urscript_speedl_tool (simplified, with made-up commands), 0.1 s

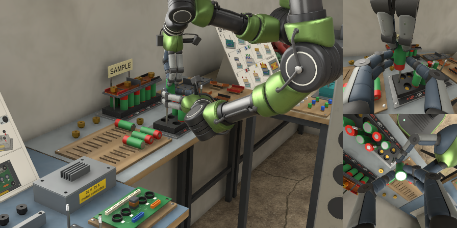R 8 432 1384, 0 100 0, 32 0 -95, 17, tips 0 -17 145, 12 15 146, -12 18 147. L 14 473 1373, -59 0 80, 80 0 59, 28, tips 0 22 145, 12 -23 147, -12 -22 147. Base. Camera 1463, 1 37 93, 100 -2 0

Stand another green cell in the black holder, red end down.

right: speedl(in_tool([0.000, 0.000, 0.000, 0.00, 0.00, 0.00]), a=5)
right: rq_move(252)
right: set_thumb([0.000, 0.000, 0.000])
right: set_index([0.000, 0.000, 0.000])
right: set_middle([0.000, 0.000, 0.000])
left: speedl(in_tool([0.000, 0.000, 0.000, 0.00, 0.00, 0.00]), a=5)
left: rq_move(188)
left: set_thumb([0.000, 0.022, 0.000])
left: set_index([0.000, 0.000, 0.000])
left: set_middle([0.000, 0.000, 0.000])
set_base([0.000, 0.000, 0.00])
